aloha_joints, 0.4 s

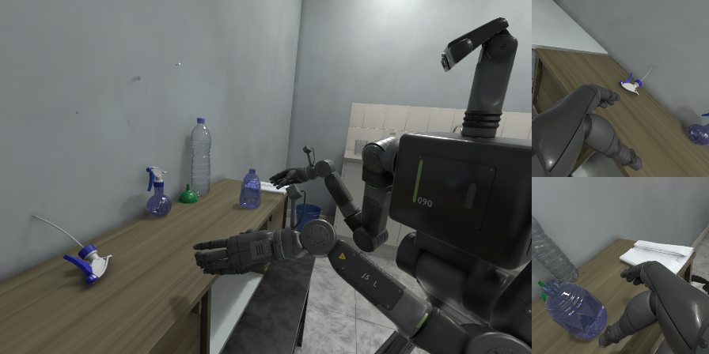R joints -11 6 83 137 30 -75 64, 172 -620 96, 81 -22 -55, -26 -96 0, 96, tips 15 -12 123, 21 106 124, 4 106 125, -13 107 122, -28 104 102. L joints 46 -1 -56 90 -1 -48 112, 540 -209 92, 24 -90 -37, -97 -26 0, 96, tips 15 12 123, 21 -106 124, 4 -106 125, -13 -107 122, -28 -104 102. Torso joints 260. Camera 711 301 385, -46 -86 -24, -89 45 7
[0.798, -0.025, -0.984, 1.563, -0.018, -0.841, 1.959, 1.00, 0.015, 0.012, 0.123, 0.021, -0.106, 0.124, 0.004, -0.106, 0.125, -0.013, -0.107, 0.122, -0.028, -0.104, 0.102, -0.198, 0.110, 1.444, 2.396, 0.531, -1.308, 1.124, 1.00, 0.015, -0.012, 0.123, 0.021, 0.106, 0.124, 0.004, 0.106, 0.125, -0.013, 0.107, 0.122, -0.028, 0.104, 0.102, 0.260]

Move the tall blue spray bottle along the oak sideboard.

[0.798, -0.025, -0.984, 1.562, -0.018, -0.841, 1.959, 1.00, 0.015, 0.012, 0.123, 0.021, -0.106, 0.124, 0.004, -0.106, 0.125, -0.013, -0.107, 0.122, -0.028, -0.104, 0.102, -0.092, 0.183, 1.283, 2.379, 0.351, -1.362, 1.190, 1.00, 0.015, -0.012, 0.123, 0.021, 0.106, 0.124, 0.004, 0.106, 0.125, -0.013, 0.107, 0.122, -0.028, 0.104, 0.102, 0.260]
